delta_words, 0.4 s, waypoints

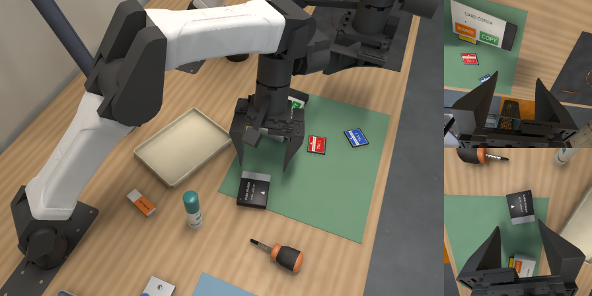R 56 555 387, -6 96 -26, -98 -1 18, 75. L 208 504 609, -4 100 2, 41 0 91, 75. Camera 1417, -3 80 60, 100 3 0

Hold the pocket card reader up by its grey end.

R down 4 away 2
